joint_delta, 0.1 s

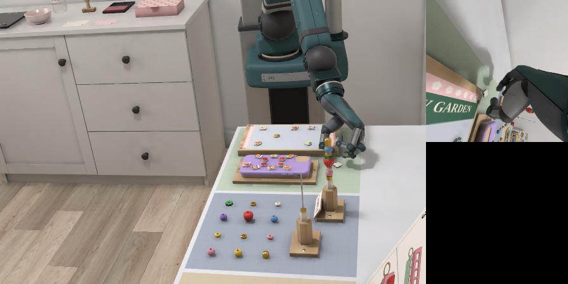R joints -14 30 109 -12 -57, 680 136 26, 56 -38 -74, 56 83 0, 10, tips 18 29 106, 18 65 108, 6 44 74. Torso joints 472. Camera 1908 85 733, -87 -16 -46, -11 99 -12

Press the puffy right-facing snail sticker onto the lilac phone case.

R501520501479500499t500500500i500500500m500500500
